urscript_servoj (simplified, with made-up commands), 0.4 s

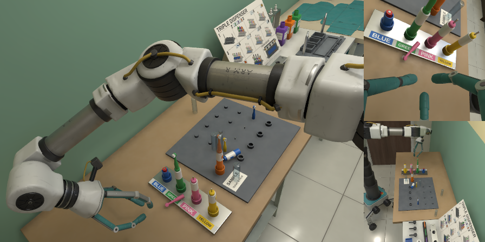R joints 87 37 -112 64 -79 107 79, 461 -313 973, -60 -24 -77, -53 83 16, 26, tips 0 -19 199, 17 10 200, -16 9 200. Torso joints 469. Base. Camera 283 50 1610, 8 -74 -67, -99 0 -11
servoj([1.5208, 0.6525, -1.9572, 1.1108, -1.3810, 1.8705, 1.3828])
rq_move(217)
set_thumb([0.000, -0.019, 0.199])
set_index([0.017, 0.010, 0.200])
set_middle([-0.016, 0.009, 0.200])
set_torso([0.469])
set_base([0.000, 0.000, 0.0000])

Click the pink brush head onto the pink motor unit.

servoj([1.3640, 0.5956, -2.1042, 0.8782, -1.4044, 1.9937, 0.9579])
set_thumb([0.000, -0.020, 0.199])
set_middle([-0.017, 0.009, 0.200])
set_base([0.000, 0.000, 0.0001])
